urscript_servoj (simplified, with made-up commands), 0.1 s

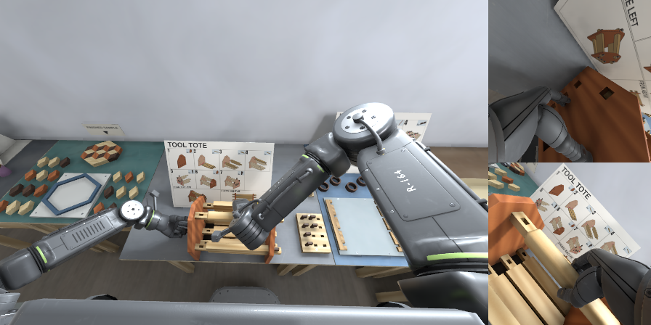R joints 90 6 -129 124 32 -78 128, 352 25 171, -2 0 -100, 98 17 -2, 11, tips 14 23 104, 20 49 105, 5 45 103, -9 38 48, -18 32 45. L joints 11 61 -50 97 112 -49 85, 352 191 106, -2 -100 -6, 0 -6 100, 81, tips 12 10 103, 20 -87 105, 5 -90 105, -8 -33 55, -18 -32 49. Torso joints 922. Base. Camera 130 5 737, 63 1 -78, 2 -100 0
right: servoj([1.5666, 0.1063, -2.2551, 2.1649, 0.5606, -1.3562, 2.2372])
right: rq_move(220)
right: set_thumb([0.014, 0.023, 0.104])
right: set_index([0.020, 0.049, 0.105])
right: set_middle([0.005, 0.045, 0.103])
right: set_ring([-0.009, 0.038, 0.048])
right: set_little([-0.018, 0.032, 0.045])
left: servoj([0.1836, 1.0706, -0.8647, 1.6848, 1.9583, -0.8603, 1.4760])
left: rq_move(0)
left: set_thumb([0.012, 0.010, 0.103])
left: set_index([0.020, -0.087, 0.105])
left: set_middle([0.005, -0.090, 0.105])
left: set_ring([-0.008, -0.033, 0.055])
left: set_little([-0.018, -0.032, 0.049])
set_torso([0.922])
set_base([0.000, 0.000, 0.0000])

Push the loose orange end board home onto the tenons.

right: servoj([1.5570, 0.1125, -2.2626, 2.1698, 0.5320, -1.3587, 2.2567])
right: rq_move(253)
right: set_thumb([0.015, 0.055, 0.091])
right: set_index([0.017, 0.036, 0.099])
right: set_middle([0.005, 0.037, 0.098])
right: set_ring([-0.009, 0.037, 0.048])
left: servoj([0.1919, 1.0584, -0.8788, 1.7064, 1.9273, -0.8428, 1.5149])
left: set_index([0.020, -0.089, 0.104])
left: set_middle([0.005, -0.089, 0.105])
left: set_ring([-0.008, -0.034, 0.055])
left: set_little([-0.018, -0.032, 0.050])
set_base([0.000, 0.000, -0.0002])
